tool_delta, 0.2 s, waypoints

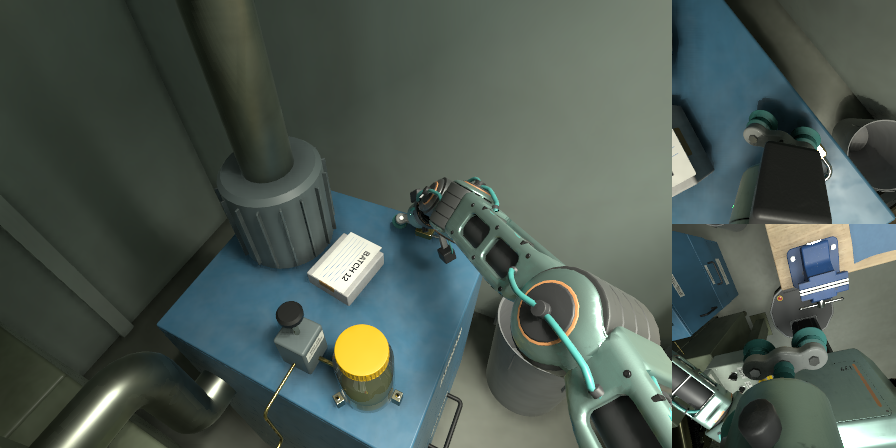R 508 215 12, 0 100 0, 87 0 -49, 40. L 75 658 586, -28 79 55, 96 23 16, 40. Camera 1537, -9 74 67, 99 12 0

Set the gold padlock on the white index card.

R501500500500500500500 L497501507500500500500
